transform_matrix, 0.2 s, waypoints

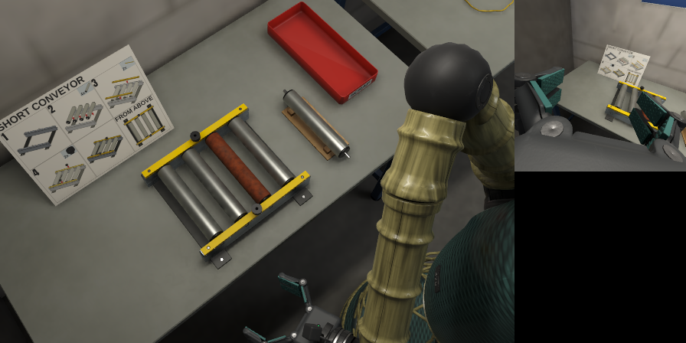R 573 153 393, 90 -33 -30, -38 -92 -13, 112. Base. Camera 553 307 1371, 8 -40 -91, -98 -18 -1
matrix: 0.228 -0.381 0.896 0.573 -0.232 -0.915 -0.330 0.153 0.946 -0.132 -0.297 0.393; gripper: 0.112
base: 0.000 0.000 0.000

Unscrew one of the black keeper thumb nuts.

matrix: 0.228 -0.381 0.896 0.573 -0.232 -0.915 -0.330 0.152 0.946 -0.132 -0.297 0.393
base: 0.018 -0.001 -0.097
